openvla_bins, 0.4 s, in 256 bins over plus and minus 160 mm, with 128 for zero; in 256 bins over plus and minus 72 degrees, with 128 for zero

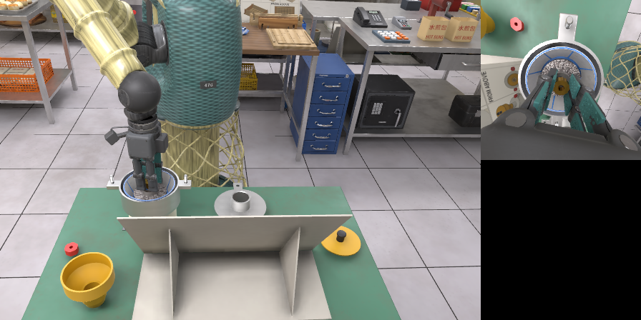R -220 48 909, -5 82 57, 12 -56 82, 24. Camera 728, 5 -82 -57

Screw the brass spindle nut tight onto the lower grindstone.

128 128 128 128 129 128 84
